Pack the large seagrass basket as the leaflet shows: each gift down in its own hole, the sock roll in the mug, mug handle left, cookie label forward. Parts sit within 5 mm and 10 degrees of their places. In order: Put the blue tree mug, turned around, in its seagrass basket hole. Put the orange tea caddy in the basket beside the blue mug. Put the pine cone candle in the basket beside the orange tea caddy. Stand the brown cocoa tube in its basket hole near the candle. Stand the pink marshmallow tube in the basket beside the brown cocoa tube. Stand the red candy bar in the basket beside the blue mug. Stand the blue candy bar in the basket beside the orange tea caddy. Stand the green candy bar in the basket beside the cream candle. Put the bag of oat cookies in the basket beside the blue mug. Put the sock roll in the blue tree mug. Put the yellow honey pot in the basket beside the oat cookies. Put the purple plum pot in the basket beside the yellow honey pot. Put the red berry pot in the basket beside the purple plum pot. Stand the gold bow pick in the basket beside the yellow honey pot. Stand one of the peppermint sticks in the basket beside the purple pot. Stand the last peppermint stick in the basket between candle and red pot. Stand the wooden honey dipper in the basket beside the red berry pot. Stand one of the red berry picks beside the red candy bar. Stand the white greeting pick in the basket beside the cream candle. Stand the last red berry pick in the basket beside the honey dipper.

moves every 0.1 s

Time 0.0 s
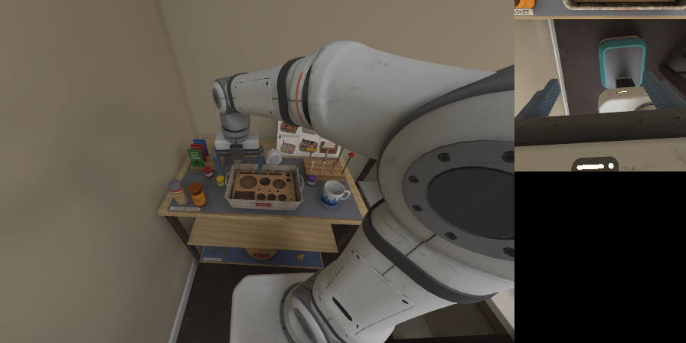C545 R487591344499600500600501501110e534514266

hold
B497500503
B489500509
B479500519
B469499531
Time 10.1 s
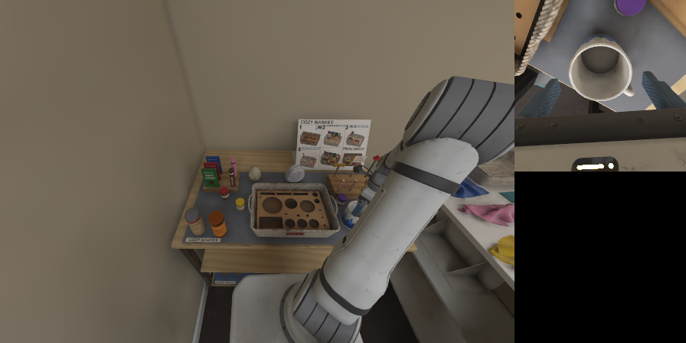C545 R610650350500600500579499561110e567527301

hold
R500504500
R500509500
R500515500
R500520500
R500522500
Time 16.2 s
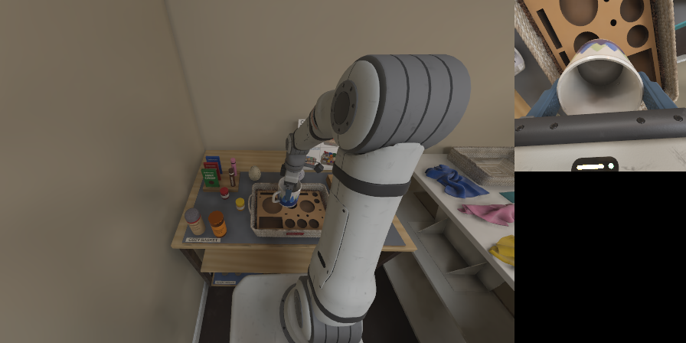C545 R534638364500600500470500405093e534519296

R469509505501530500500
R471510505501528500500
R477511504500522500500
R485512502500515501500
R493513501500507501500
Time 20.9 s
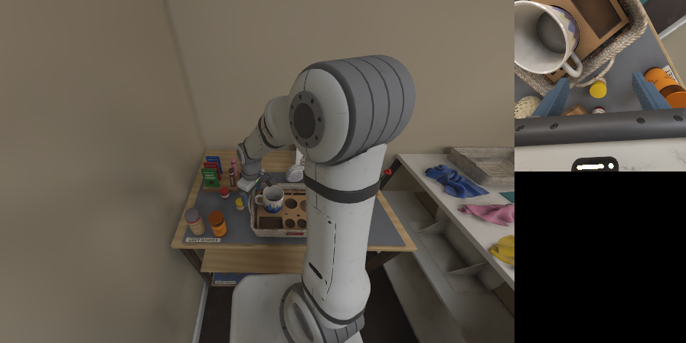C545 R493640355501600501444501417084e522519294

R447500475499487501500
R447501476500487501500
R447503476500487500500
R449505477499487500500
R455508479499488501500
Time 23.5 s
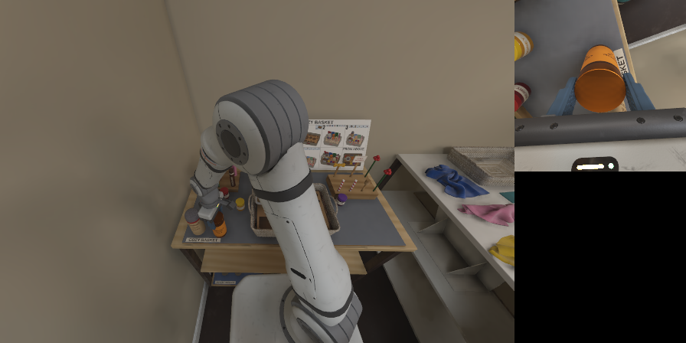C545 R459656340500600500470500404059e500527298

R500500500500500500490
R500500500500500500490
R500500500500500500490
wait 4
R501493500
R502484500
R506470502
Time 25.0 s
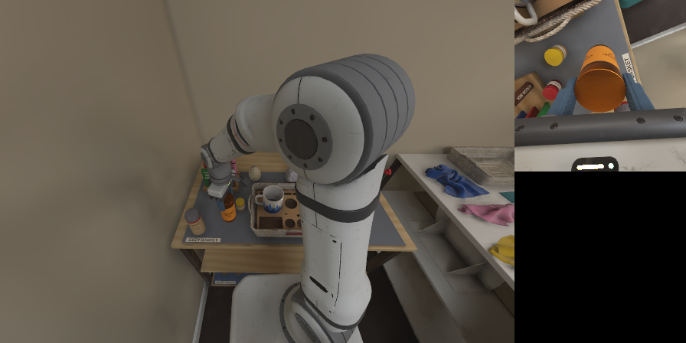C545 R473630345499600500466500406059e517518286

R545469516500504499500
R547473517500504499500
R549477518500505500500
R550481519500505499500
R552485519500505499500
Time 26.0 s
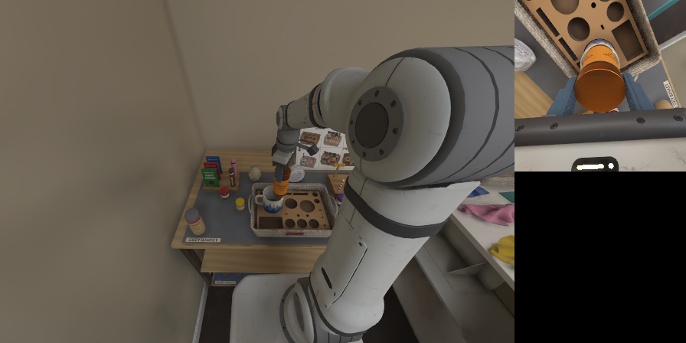C545 R527614363499600500450499413059e533515280

R547510517500504499500
R540515514500504499500
R525518510
R511521505
R503529501
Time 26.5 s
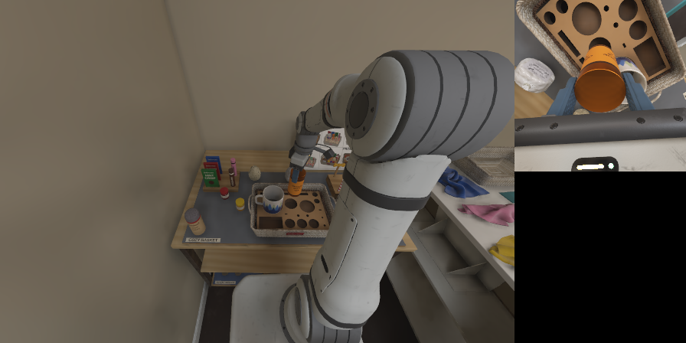C545 R541623368500600500447500415059e537517289

R501536500
R500536500
R500531499
R499523499
R500517499
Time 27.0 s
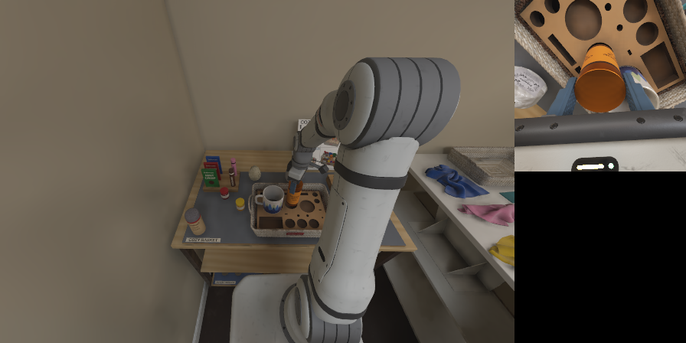C545 R541640368500600500447500415059e537520299

R500509500
hold
hold
hold
hold
R499503501
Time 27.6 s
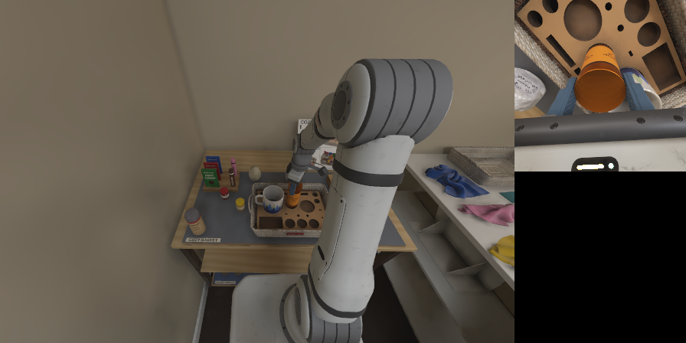C545 R541641368500600500447500415059e537521300

R499506501
R499507501
R500507500
R500507499
R500506500
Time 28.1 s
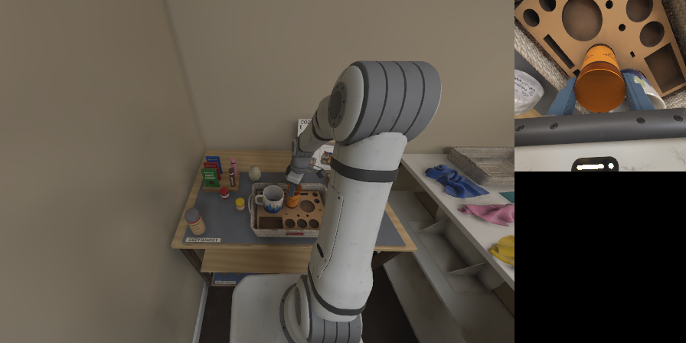C545 R541645369500600500447500415059e537522303

hold
hold
hold
R500505499
R500510499
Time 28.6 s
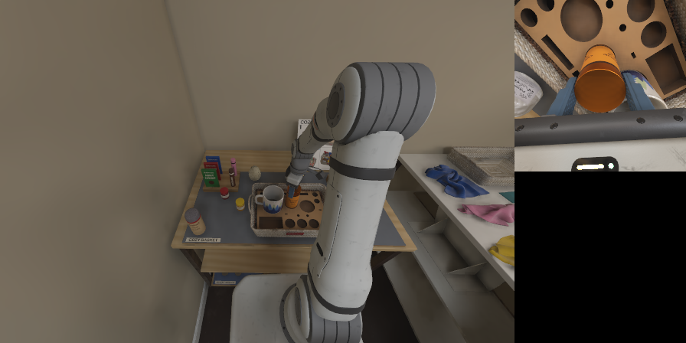C545 R541648369500600500447500415059e537522305

R500512500
R500510500
R500507500
R500505500501500501510
hold
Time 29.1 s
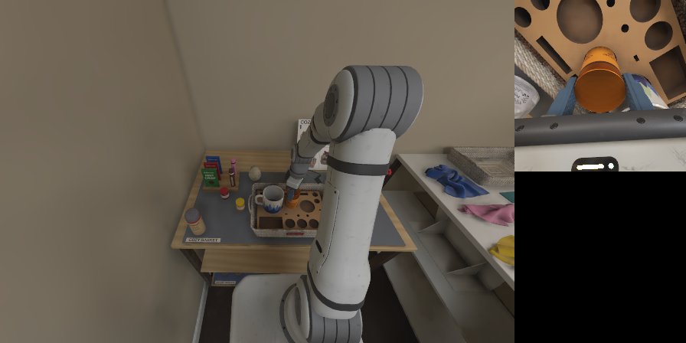C545 R541652369500600500447500415059e538524308

R500500499500500500500
hold
hold
hold
R500493500
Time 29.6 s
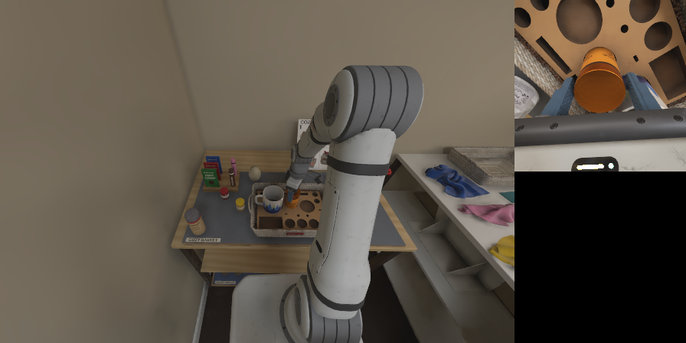C545 R541652369500600500447500415069e538524308

R500486501
R500480500
R499477501
R495479507500499500500
R488484515500498500528
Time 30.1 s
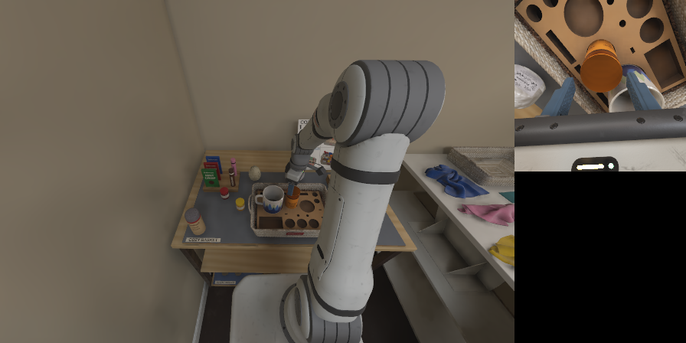C544 R539641371500600500448500415069e537521302

R479491527500497500500
R472495536500495500500
R468499541500494500500
R466503542500494500500
R466506542500495500500
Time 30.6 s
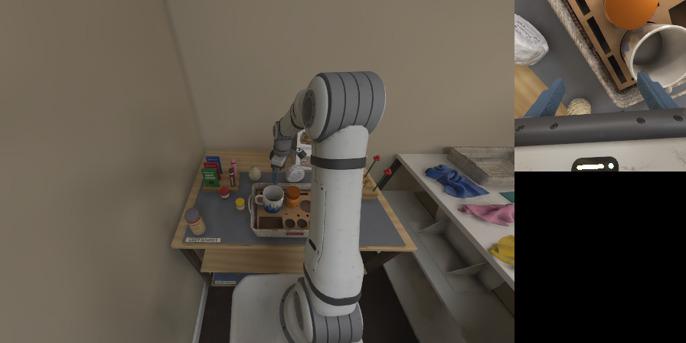C545 R524640391500600500456500410097e531527314

R467508542500495500500
R468509542501494500500
R468511541501494501500
R467513541500494501500
R468516540500495500500
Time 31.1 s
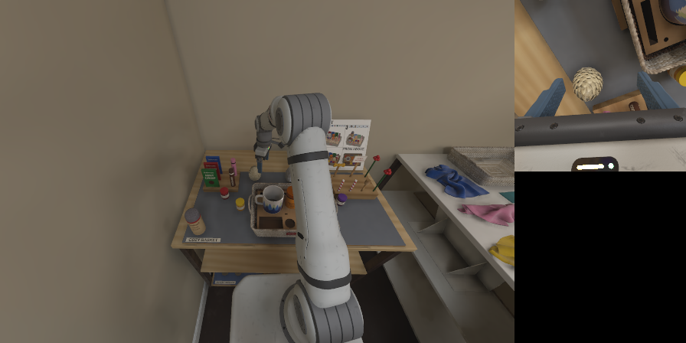C545 R509645411500600499464499407097e523541332

R471519536501495500500
R476520530501496500500
R484517520501497501500
R492514511
R498507503
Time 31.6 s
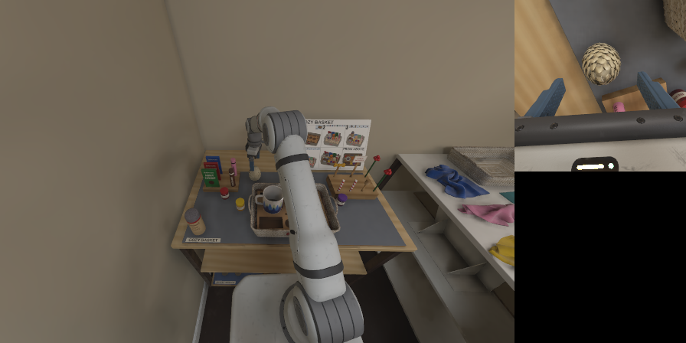C545 R498654425500600500470500404097e517556343

hold
R500500500
hold
hold
R500504499
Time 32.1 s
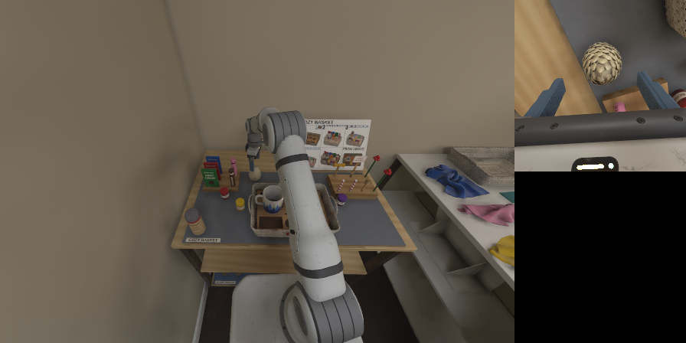C545 R498655425499600500470500405097e517556343

R499510498
R499518498
R499522498
R499524499
R500524499
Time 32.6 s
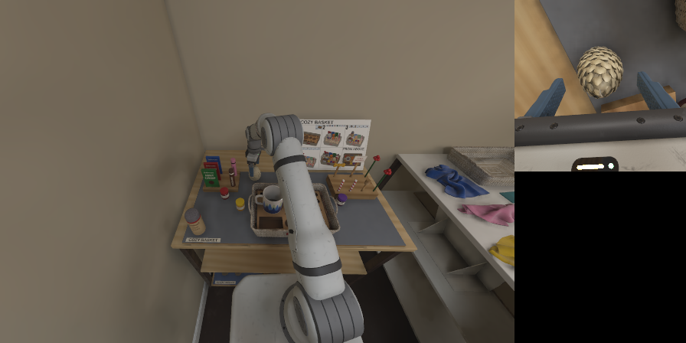C545 R498665424500600500470500405097e516560346

R500524499
R500523500
R500519500
R500513500
R500507499
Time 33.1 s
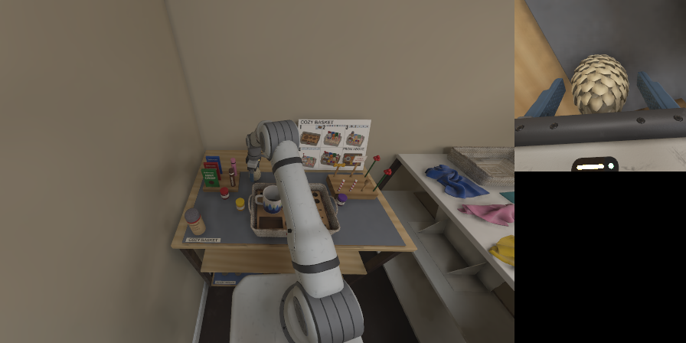C545 R498675424500600500470500405097e515565349

hold
hold
R500499500500500500460
R500499500500500500460
R500500500500500500460
R500500500500500500460
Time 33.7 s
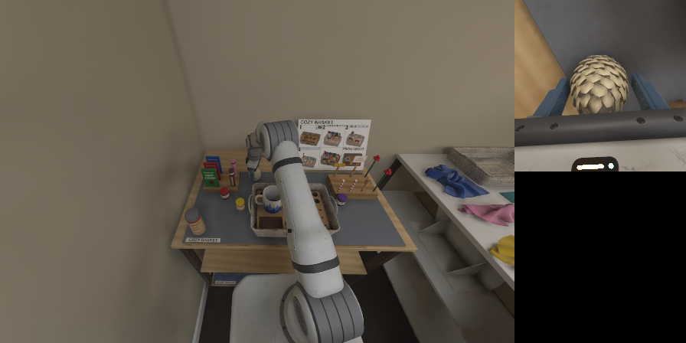C545 R498675424500600500470500405077e515566349

R500500500500500500460
R500499500500500500490
R500499500500500500490
R500499500500500500490
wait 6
R500499499
hold
hold
hold
R502492499
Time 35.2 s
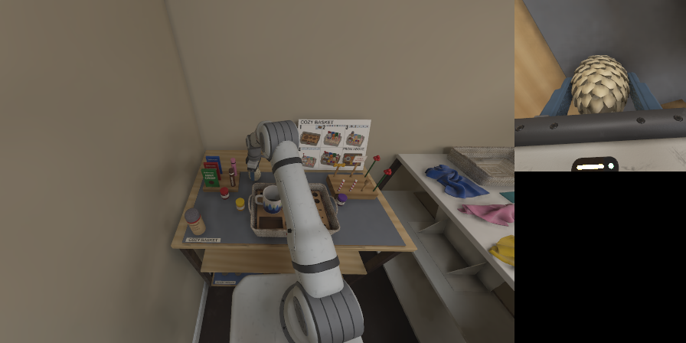C545 R498675424500600500470500405070e515566349

R505484498
R514474493500503500500
R524468488500505500500
R533464482500506500500
R537464478500507500500
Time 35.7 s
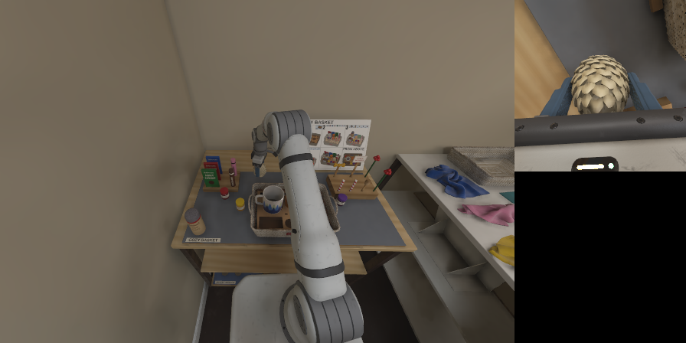C545 R507662419499600500465500406070e521554342

R539465476500508499500
R539467474499508499500
R538469471499508500500
R538470469499509500500
R538471467499509500500
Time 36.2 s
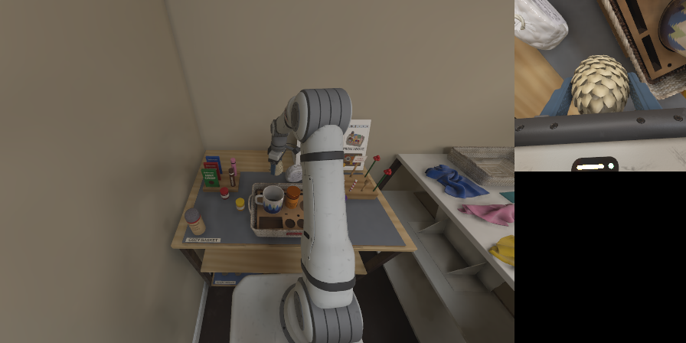C545 R527646404499600500451500413070e531537327

R538474466499509499500
R538477464500509499500
R537479461500509500500
R536482459499509500500
R535486457499510500500
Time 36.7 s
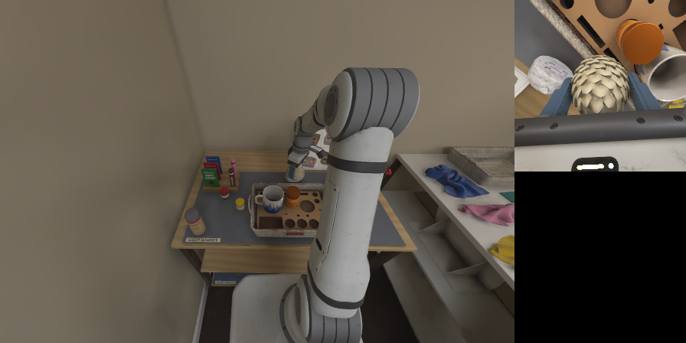C545 R546634385499600501437500422070e539524308

R533495456499510500500
R530504457500509499500
R522517466500507499500
R513528478499504500500
R506538489499502500500
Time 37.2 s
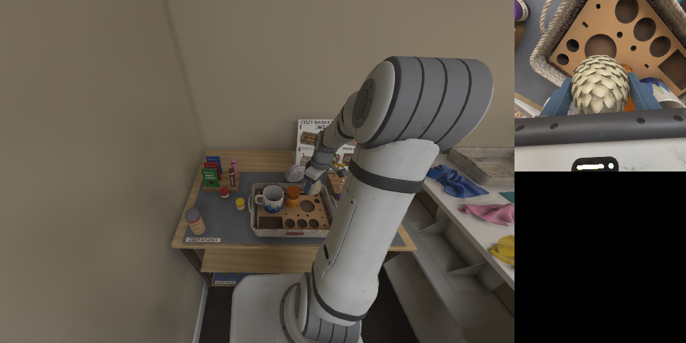C544 R559639366500600500427500432070e543520298

R502541496
R500537499
R499531500
R500524500
R500517500
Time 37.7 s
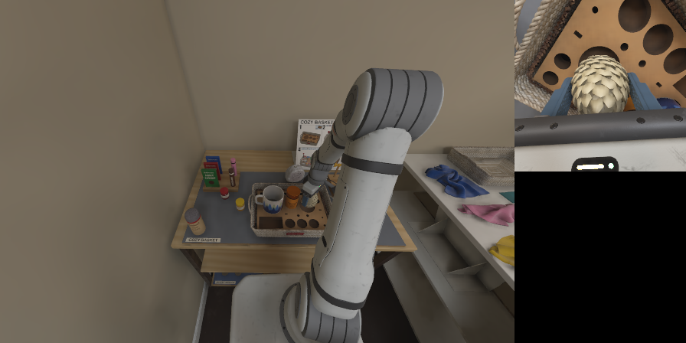C545 R559658365500600500427500432070e546526310

R500508499
hold
hold
R500499500
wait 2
R500500500
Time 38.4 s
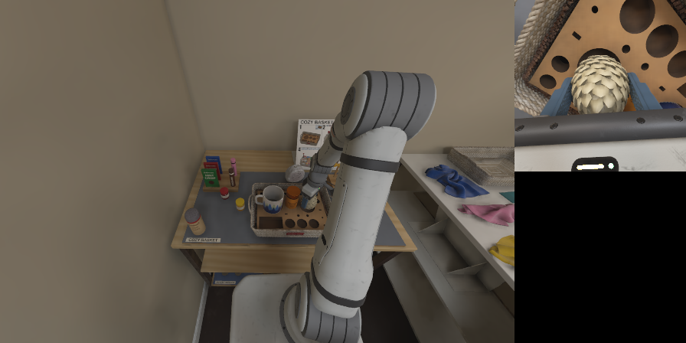C545 R559660365500600500427500432070e547527312

hold
hold
hold
R501503500
R501506501
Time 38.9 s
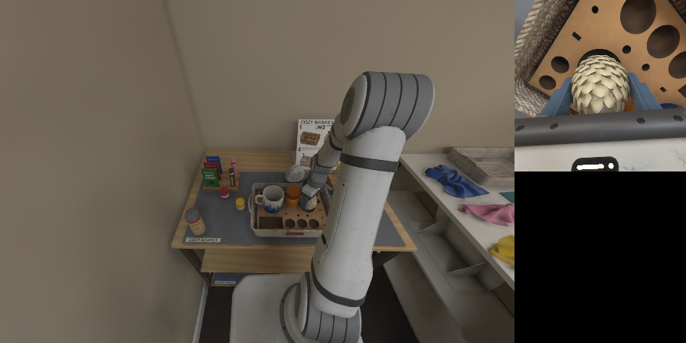C545 R560661365500600500427500432070e547527313

R501508501
R500507501
R500507500
R500507499
R500506499
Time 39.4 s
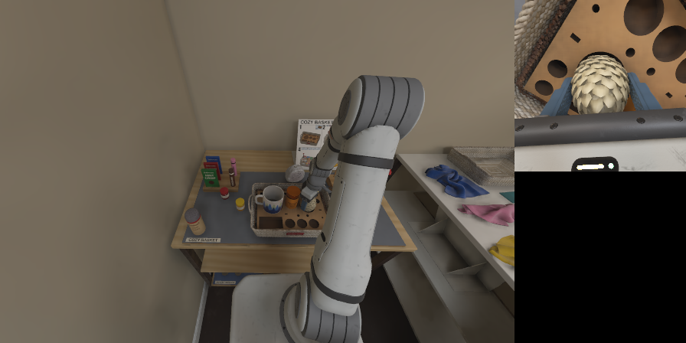C545 R560665365500600500427500432070e548529316

R500505500
R500503500
hold
hold
hold
R500500500500500500510
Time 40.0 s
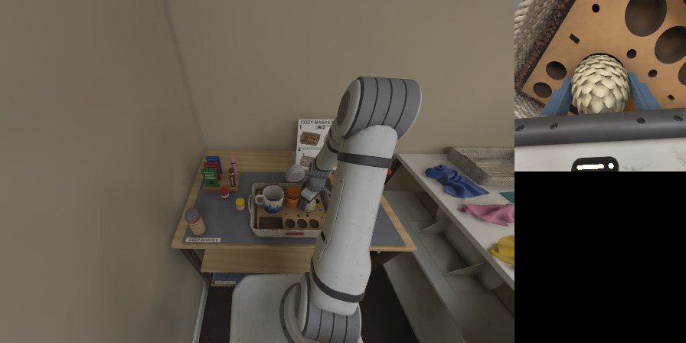C545 R560667365500600500427500432070e548530317

hold
hold
hold
hold
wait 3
R500493500
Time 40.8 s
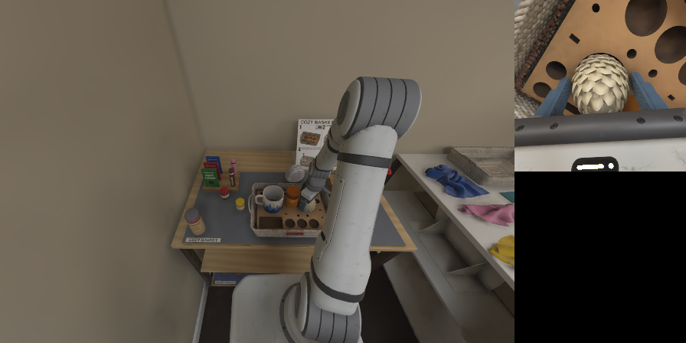C545 R560667365500600500427500432080e548530317

R500485500
R500473500
R500464500
R500460500
R497460501500499500467
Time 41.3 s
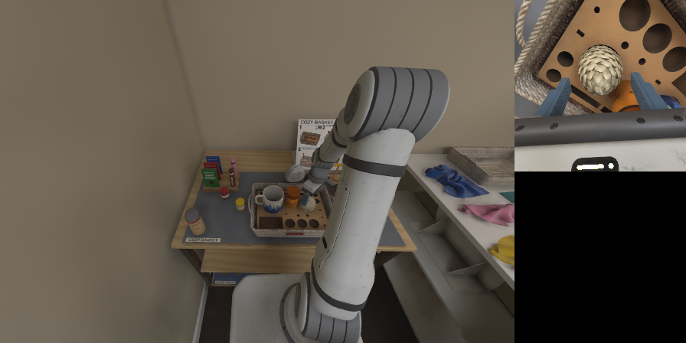C545 R560652365500600500427500432080e546524307

R488462505500498500500
R478465510500497500500
R465473516500495500500
R456482519499492500500
R451491521499491500500
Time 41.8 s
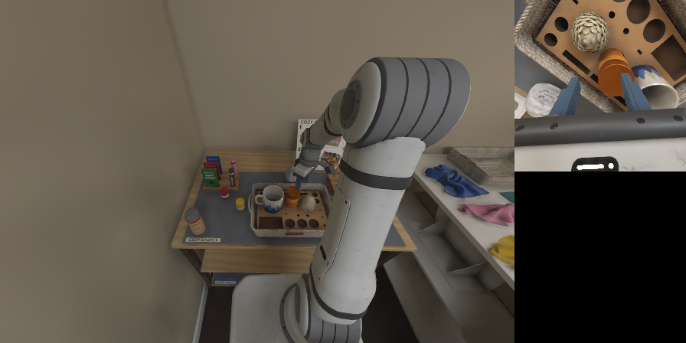C545 R546636371500600500432500426049e539520299

R450496522500492500500
R449499522500492501500
R449500522500492501500
R449502522500492501500
R449503521501492500500
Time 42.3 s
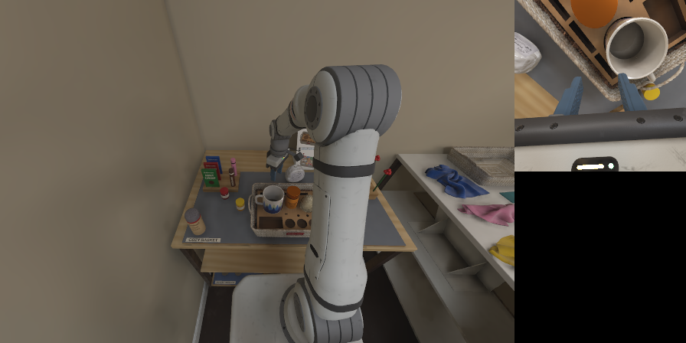C545 R522635382500600499443500418047e529524308

R449503521501491500500
R449502521500491501500
R449503522500492501500
R449503522500492501500
R449503522500492501500
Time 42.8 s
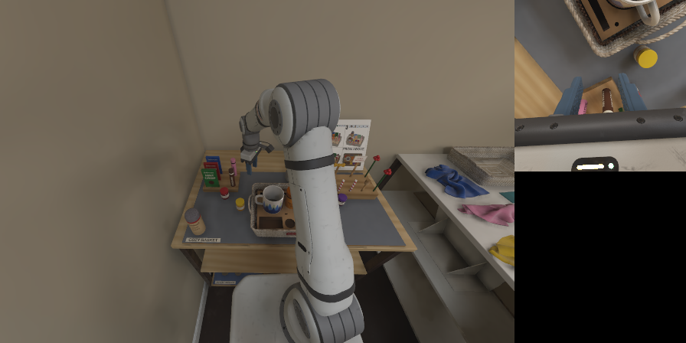C545 R493637395500600500458500409047e517532319

R450503521500492500500
R454505519501492500500
R459506517501493501500
R471507512500495501500
R484508507
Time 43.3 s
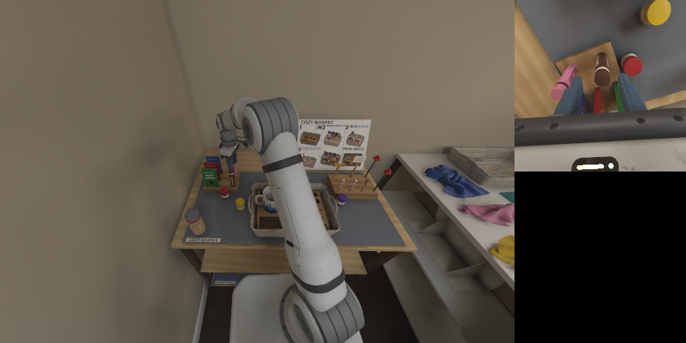C545 R470639405500600500470500405047e505543328

R494506503
hold
hold
hold
hold
R500505498
